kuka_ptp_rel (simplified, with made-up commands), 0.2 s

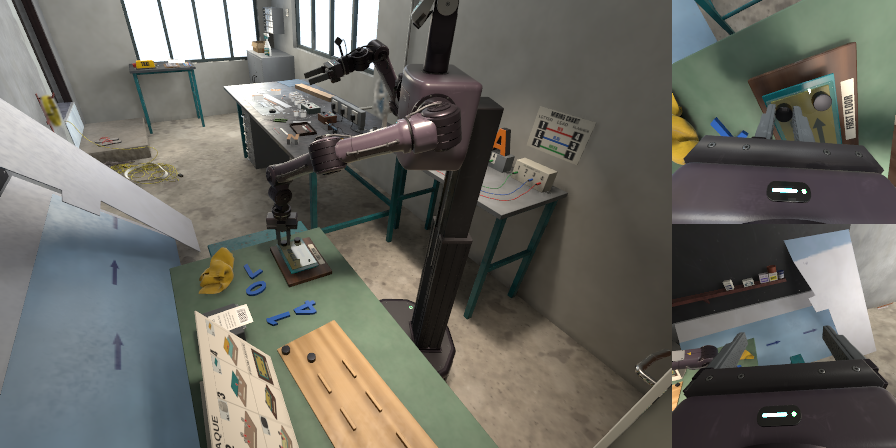R joints -12 59 61 144 -73 -9 -72, 451 -313 588, 93 23 -29, 23 -97 -2, 110. L joints 75 3 -118 52 -58 4 -123, 535 46 70, 0 0 -100, -100 -5 0, 24. Torso joints 887. Base. Camera 334 1091 878, 0 -82 -57, -100 -2 2

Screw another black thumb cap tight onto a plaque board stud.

L: PTP_REL {A1 0.77, A2 -0.30, A3 -1.79, A4 0.55, A5 1.05, A6 1.22, A7 -6.04}
L: GRIP(38.7)
